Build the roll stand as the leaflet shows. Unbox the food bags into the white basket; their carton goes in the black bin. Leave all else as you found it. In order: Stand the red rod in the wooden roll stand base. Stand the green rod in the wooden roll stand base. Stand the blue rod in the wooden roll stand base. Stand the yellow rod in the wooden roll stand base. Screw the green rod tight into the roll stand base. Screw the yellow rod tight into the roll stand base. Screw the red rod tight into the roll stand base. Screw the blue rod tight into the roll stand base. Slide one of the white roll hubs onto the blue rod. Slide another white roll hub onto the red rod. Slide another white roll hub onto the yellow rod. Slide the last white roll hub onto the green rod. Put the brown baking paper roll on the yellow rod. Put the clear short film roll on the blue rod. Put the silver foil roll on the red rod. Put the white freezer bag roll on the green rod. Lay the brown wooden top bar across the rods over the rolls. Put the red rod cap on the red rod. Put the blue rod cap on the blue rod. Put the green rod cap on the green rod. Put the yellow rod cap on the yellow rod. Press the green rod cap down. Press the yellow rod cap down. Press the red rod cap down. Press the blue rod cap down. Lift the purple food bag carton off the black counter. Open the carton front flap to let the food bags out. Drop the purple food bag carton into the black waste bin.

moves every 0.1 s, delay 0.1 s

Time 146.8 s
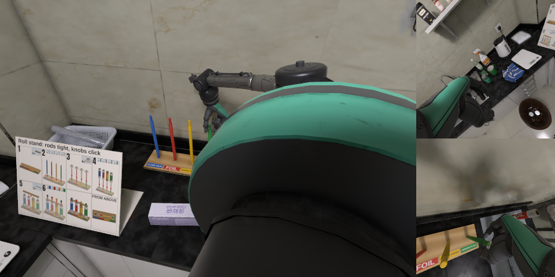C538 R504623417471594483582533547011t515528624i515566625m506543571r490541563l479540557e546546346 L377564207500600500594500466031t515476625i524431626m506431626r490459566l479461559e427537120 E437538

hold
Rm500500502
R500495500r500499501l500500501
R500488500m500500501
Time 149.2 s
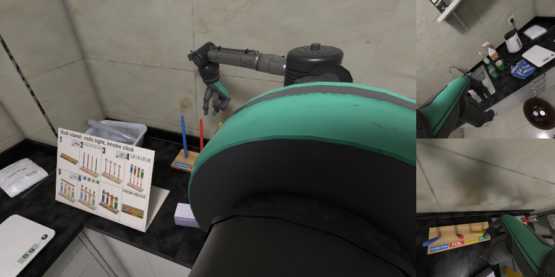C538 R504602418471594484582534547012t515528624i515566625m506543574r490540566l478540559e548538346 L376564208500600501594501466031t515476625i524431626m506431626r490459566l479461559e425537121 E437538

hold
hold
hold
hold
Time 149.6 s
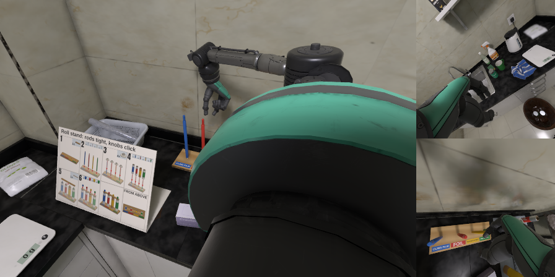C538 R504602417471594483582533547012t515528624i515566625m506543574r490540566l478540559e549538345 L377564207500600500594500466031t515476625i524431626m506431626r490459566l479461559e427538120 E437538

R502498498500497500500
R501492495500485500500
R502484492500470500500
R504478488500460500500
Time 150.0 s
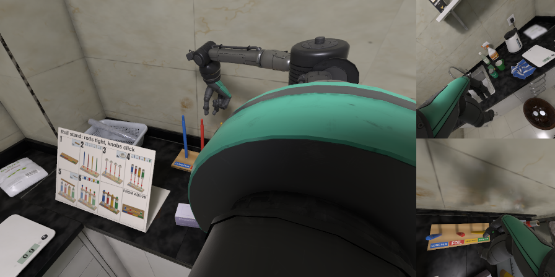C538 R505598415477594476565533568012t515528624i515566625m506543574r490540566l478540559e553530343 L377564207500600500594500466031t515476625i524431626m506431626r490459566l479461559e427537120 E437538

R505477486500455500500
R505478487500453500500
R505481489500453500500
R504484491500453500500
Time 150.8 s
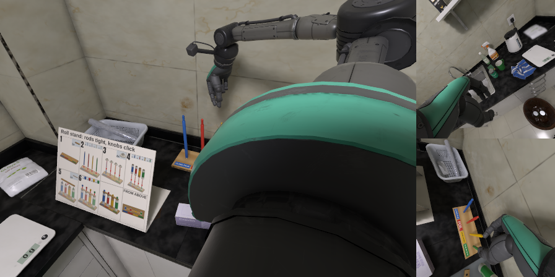C538 R510585407518594472449533580012t515528624i515566625m506543574r490540566l478540559e563517334 L377564207500600500594500466031t515476625i524431626m506431626r490459566l479461559e427537120 E437538

R504496496500452499500
R503498497500452499500
R503501498500453500500
R504503499500453500500
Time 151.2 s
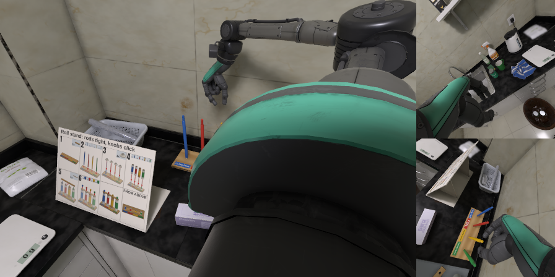C538 R511584406531594487414534538012t515528624i515566625m506543574r490540566l478540559e563522336 L377564207500600500594500466031t515476625i524431626m506431626r490459566l479461559e427537120 E437538

R504505500500452499500
R504507502500452499500
R505510504500452500500
R505512506500452500500
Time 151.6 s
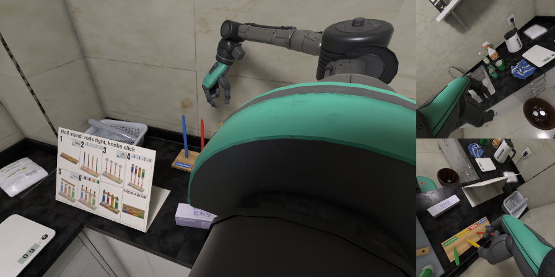C538 R513588408532594512412534468012t515528624i515566625m506543574r490540566l478540559e559528340 L377564207500600500594500466031t515476625i524431626m506431626r490459566l479461559e427537120 E437538

R505514508500452499500
R505516509500453499500
R505519510500453499500
R505521512500454499500
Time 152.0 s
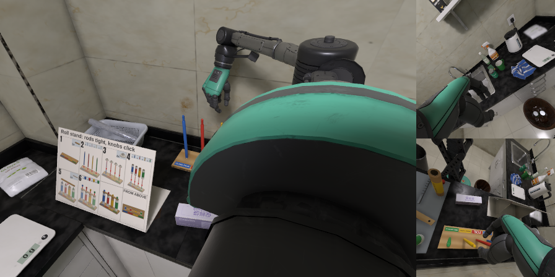C538 R515595412518594529451535420012t515528624i515566625m506543574r490540566l478540559e551536345 L377564207500600500594500466031t515476625i524431626m506431626r490459566l479461559e427537120 E437538

R505522513500457500500
R503522510500467500500
R502521507501478499500
R501518503501490499500
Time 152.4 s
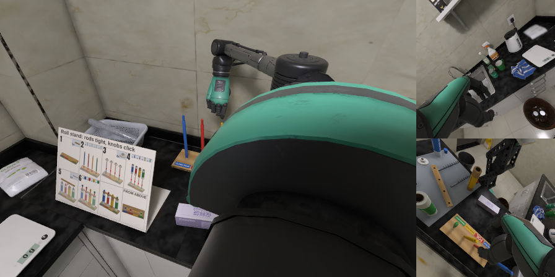C538 R516604416506594534486534407012t515528624i515566625m506543574r490540566l478540559e543543347 L377564207500600500594500466031t515476625i524431626m506431626r490459566l479461559e427537120 E437538

R501514501
R501510500500500500500
R500507500
hold
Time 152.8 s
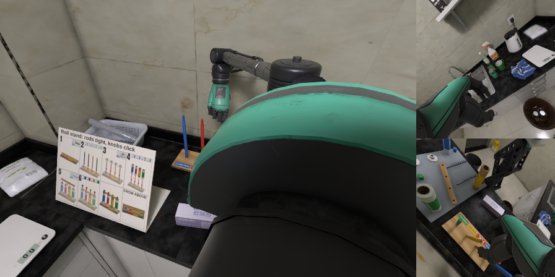C538 R516609416505594534488535407012t515528624i515566625m506543574r490540566l478540559e542544348 L377564207500600500594500466031t515476625i524431626m506431626r490459566l479461559e427537120 E437538

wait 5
R500499500
hold
hold
hold
R498502500500496500500
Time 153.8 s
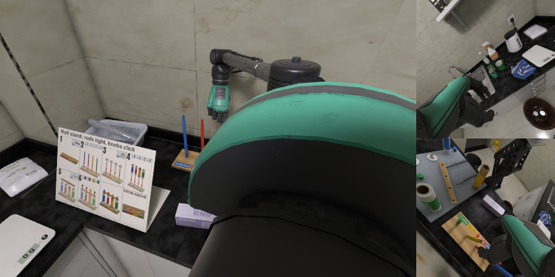C538 R516608416505594534488535407012t515528624i515566625m506543574r490540566l478540559e542544348 L377564207500600500594500466031t515476625i524431626m506431626r490459566l479461559e427537120 E437538

R496505500500492500500
R497509500500490500500
R499513500500491500500
R501519500500491500500
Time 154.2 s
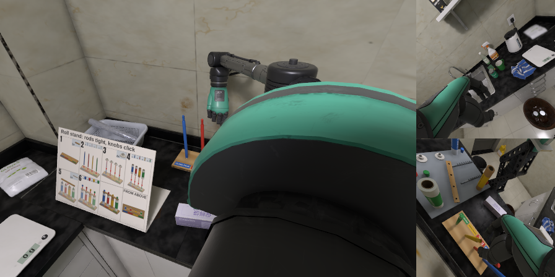C538 R515612416501594534500534406012t515528624i515566625m506543574r490540566l478540559e541546348 L377564207500600500594500466031t515476625i524431626m506431626r490459566l479461559e427537120 E437538

R501523500500491500500
R501521500
R500516500500498500500
R499508500
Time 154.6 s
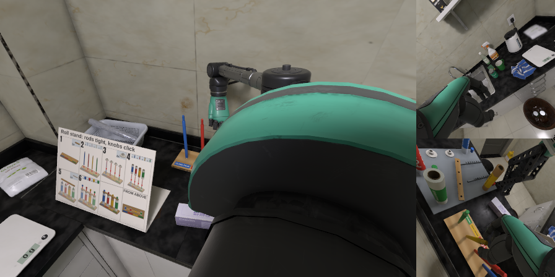C538 R515620416498594534507534406012t515528624i515566625m506543574r490540566l478540559e539549348 L377564207500600500594500466031t515476625i524431626m506431626r490459566l479461559e427537120 E437538

R500503500
hold
hold
R501498500t501503500i500498500
R501497500t500505500i500495500
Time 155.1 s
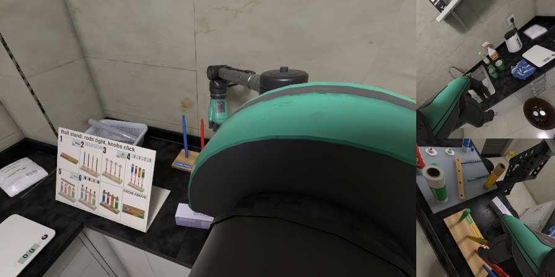C538 R515621416498594534507534406011t515529624i515565625m506543574r490540566l478540559e539549348 L377564207500600500594500466031t515476625i524431626m506431626r490459566l479461559e427537120 E437538

R501497500500501500500t500505500
R500499500500502500500t500504500i500495500
R500500500500504500500t500504500i500495500
R499500500500508500500t500504500i500499500
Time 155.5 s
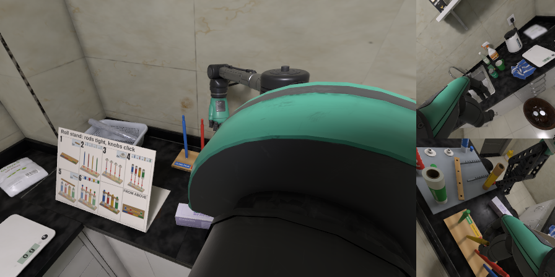C538 R516620416499594534505534406004t515533625i515561626m506543574r490540566l478540559e539549348 L377564207500600500594500466031t515476625i524431626m506431626r490459566l479461559e427537120 E437538

R499500500500518500500t501503499i501496499
R498500500500530500500t501507497i501492497m500500498r500500498l501500499
R498500501501544500500t502511496i502487496m500500497r500500497l501500497
R497500501501553501500i502489496m500500497
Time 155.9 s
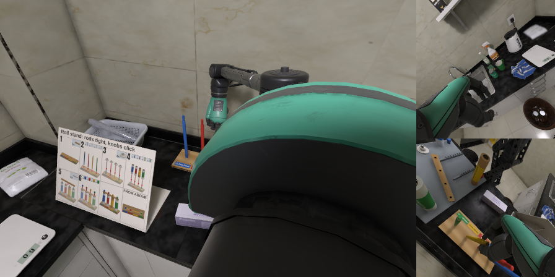C538 R515621416516594531459535416002t514534624i516559625m506544572r490540564l479540557e540549348 L377564207500600500594500466031t515476625i524431626m506431626r490459566l479461559e427537120 E437538

R497500502500558501500t502510497i501491497m500500497r500500497l501500497
R498499503500560501500t502511497i501490497m500500497r500500497
R499499503500560500500m500500497r500500497l500500498
R499500503500560500500t503511497m500500497r500500497l500500498
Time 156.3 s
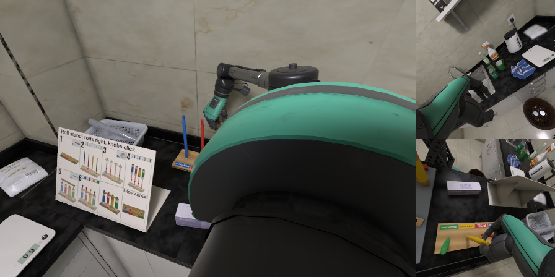C538 R515620417534594509410535475002t513534624i516559626m507544569r491540560l479540555e545546346 L377564207500600500594500466031t515476625i524431626m506431626r490459566l479461559e427537120 E437538

R500500503500560501500i502490496m500500497l500500498
R501500503501560501500m500500497r500501497l500501498
R502500502501559500500
R502500502500559500500m500500497l500501498e512481495
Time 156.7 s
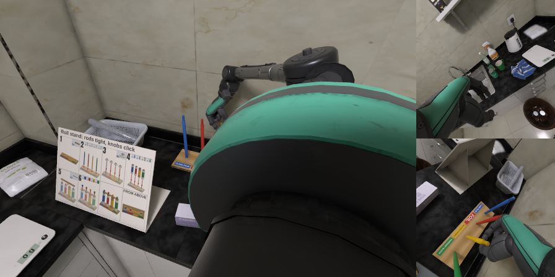C538 R515620417531594485416535542002t514535624i516559625m507544565r491541557l479541552e551537344 L377564207500600500594500466031t515476625i524431626m506431626r490459566l479461559e427537120 E437538

R502500501500560500500t504510497r499501499
R502500501500560500500
R503500500500560500500m500501499r499501499l500501500
R503500499500560499500
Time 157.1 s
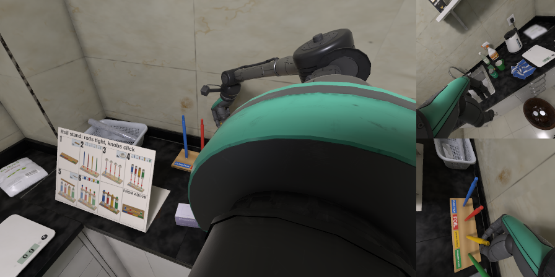C538 R516620418509594467476534591002t514535624i516560625m507544563r490542556l478541551e554531343 L377564207500600500594500466031t515476625i524431626m506431626r490459566l479461559e427538120 E437538

R503500499500560499500
R502500498500559499500
R502500498500559500500
R502500497500560500500
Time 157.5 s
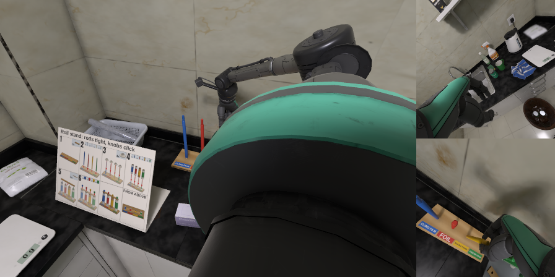C538 R516620417481594472552534578002t514535624i516560625m507545563r490542556l478542551e553531344 L377564207500600500594500466031t515476625i524431626m506431626r490459566l479461559e427538120 E437538

R502500497500560499500
R501500497500560499500
R500500496500559500500t505509497r500501500
R499500496500559500500
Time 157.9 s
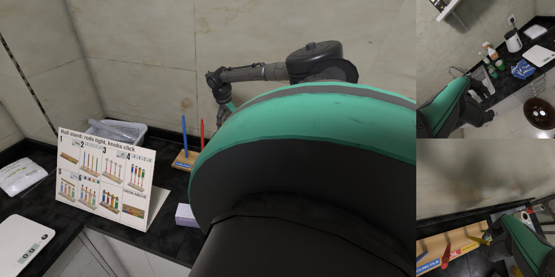C538 R516620417466594500594534504002t515535624i516560625m507545563r490543556l478542551e550539345 L377564207500600500594500466031t515476625i524431626m506431626r490459566l479461559e427538120 E437538

R498500497499560500500
R498500497499556500500
R499500498500536500500
R499500499500515500500
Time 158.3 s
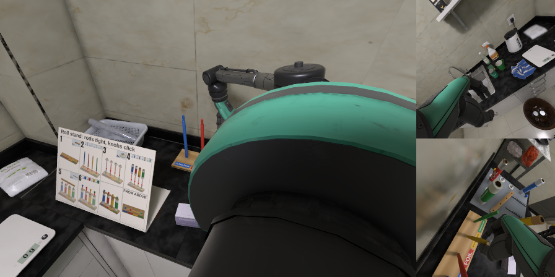C538 R516621416472594520579534448002t516535624i516560625m507545563r490543556l478542551e545547346 L377564207500600500594500466031t515476625i524431626m506431626r490459566l479461559e427537120 E437538

hold
hold
R500500501500498500500t502507498i501492498
R500500501500495500500t500502499i500497499
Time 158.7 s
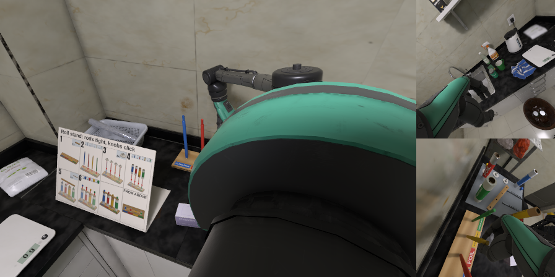C538 R516621416473594520577534446002t516535624i516560625m507545563r490543556l478542551e545547347 L377564207500600500594500466031t515476625i524431626m506431626r490459566l479461559e427537120 E437538

R500500501500489500500t500499500i500501500
R501500502500480500500t500499500i500501500
R501500503500464500500t500498500i500501500
R501500504500448500500t500497500i500502500
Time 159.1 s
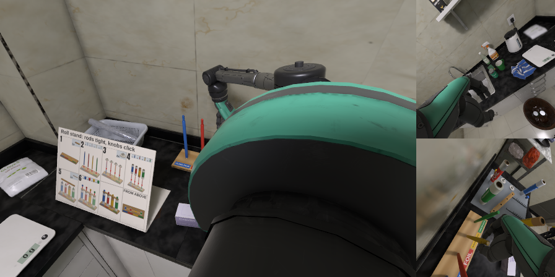C538 R516621417468594511590534471005t516534624i516562626m507545563r490543556l478542551e547544346 L377564207500600500594500466031t515476625i524431626m506431626r490459566l479461559e427538120 E437538

R500500503500440500500
R499499503500439500500
R499499503500439499500t500498500m500500502r500499501l500499501
R498499503500439499500i500501500m500499505r500499502
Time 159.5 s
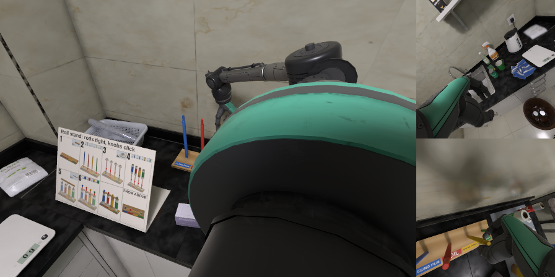C538 R516620417471594483580534549008t516531624i516564625m507545563r490543557l478542551e551535345 L377564207500600500594500466031t515476625i524431626m506431626r490459566l479461559e427538120 E437538

R498500502500439499500t500498501m500500505r500498506l501497503
R497500502499439500500i499501500m500497505l501498506
R497500501500439500500m500498504
R496499501500439500500t500499500m500499504r500500502
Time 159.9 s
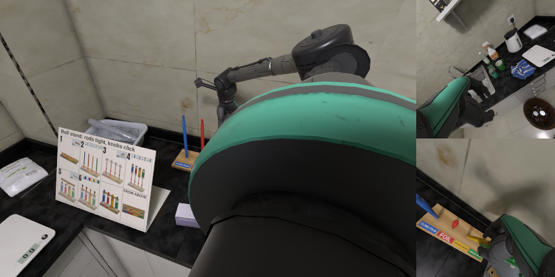C538 R516620417499594466505534594010t515529625i515565626m507542570r490541563l479539557e553530343 L377564207500600500594500466031t515476625i524431626m506431626r490459566l479461559e427538120 E437538

R497499499500440500500r500500502l500500502
R497500499500441500500r500500502
R497500498500441500500m499501502r500500502
R497500498500441500500r500500502
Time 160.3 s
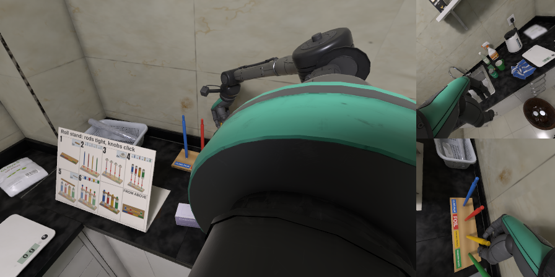C538 R515620417525594476434535567011t515528624i515565626m506543573r490540565l478539559e553533344 L377564207500600500594500466031t515476625i524431626m506431626r490459566l479461559e427537120 E437538

R498500497500440500500l501500501
R499500496500439500500m500501501
R500500496500438500500
R500500496500438500500
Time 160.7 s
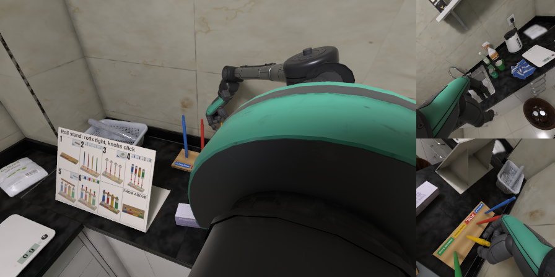C538 R515621417535594499406535504011t515528624i515566626m506544574r490540566l479539560e549541346 L377564207500600500594500466031t515476625i524431626m506431626r490459566l479461559e427537120 E437538

R501500497500438500500
R502499497500438500500
R503499497500438499500
R504500498501438499500
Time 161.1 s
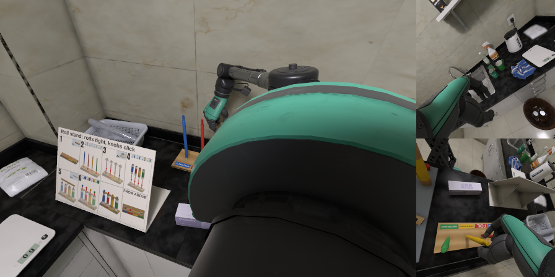C538 R515621416520594528445535424011t515528624i515566626m506544574r490540566l479539560e542549347 L377564207500600500594500466031t515476625i524431626m506431626r490459566l479461559e427537120 E437538

R504500499501439499500e491502502
R504500499500441499500e495498501
R503499499499458499500
R502500500499481499500
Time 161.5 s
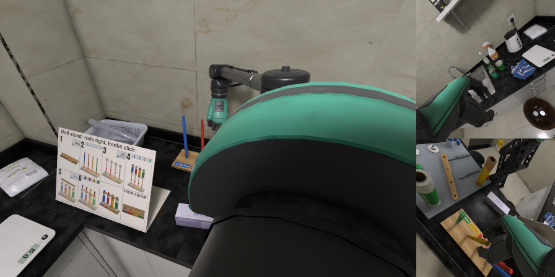C538 R516621416498594534507534406011t515528624i515566626m506544574r490540566l479539560e539549348 L377564207500600500594500466031t515476625i524431626m506431626r490459566l479461559e427537120 E437538

R500500500
hold
hold
R500502500
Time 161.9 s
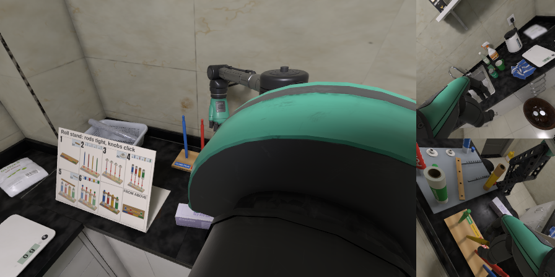C538 R516621416498594534508534406011t515528624i515566626m506544574r490540566l479539560e539549348 L377564207500600500594500466031t515476625i524431626m506431626r490459566l479461559e427537120 E437538

R499505500
R499505500
hold
hold
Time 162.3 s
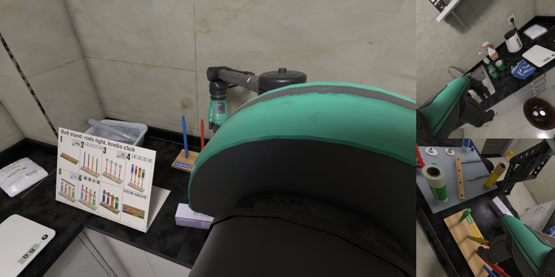C538 R515622416498594534507534406011t515528624i515566626m506544574r490540566l479539560e538550348 L377564207500600500594500466031t515476625i524431626m506431626r490459566l479461559e427537120 E437538

hold
Rt500505500i501495500
hold
R500500500501501500500t500505500i501494500
R500500500501502500500t499505500i500494500
R500500500500504500500t500501499i500498499
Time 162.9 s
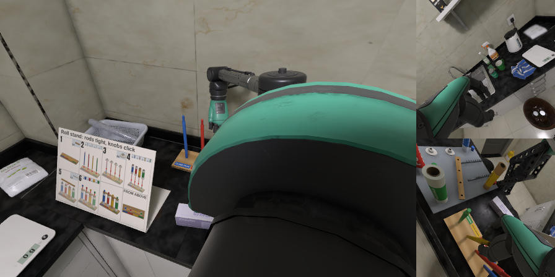C538 R515622416499594535506535407005t515533625i516561626m506544574r490540566l479539560e539550348 L377564207500600500594500466031t515476625i524431626m506431626r490459566l479461559e427537120 E437538

R499500500500508501500t501505498i501494498m500500499r500500499l500500499
R499500500500518501500t501510497i501490496m500500497r500500497l500500497
R498499500500530500500t501512496i502489496
R497499501500544500500m500500497r500500497l501500497
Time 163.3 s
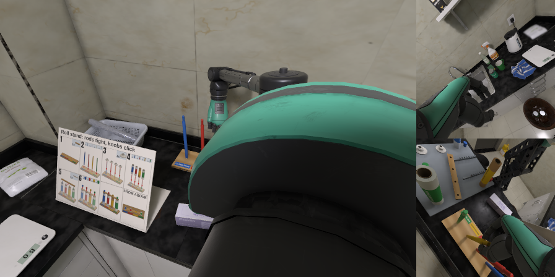C538 R515623416505594535489535407003t515533624i516560625m506544572r490540564l479539558e539550348 L377564207500600500594500466031t515476625i524431626m506431626r490459566l479461559e427537120 E437538

R497499501500553500500i502489497m500500497r500500497l501501497
R498499502500558501500t502511497m500500497
R498499502500559501500m500500497r500500497l500500498
R498499503500560500500t503512497m500500497l500500498
